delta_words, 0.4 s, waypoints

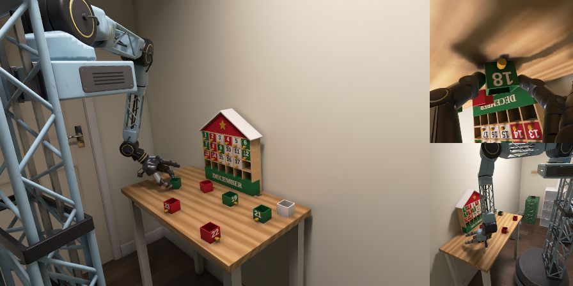R -269 524 1295, 64 76 12, 6 -20 98, 49, tips 0 -38 176, 30 119 162, 0 35 178, -30 115 165. Camera 562, -2 25 97, 100 7 0

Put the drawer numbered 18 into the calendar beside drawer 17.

R up 22 close 17t500511498i500496503m500484496r500492505
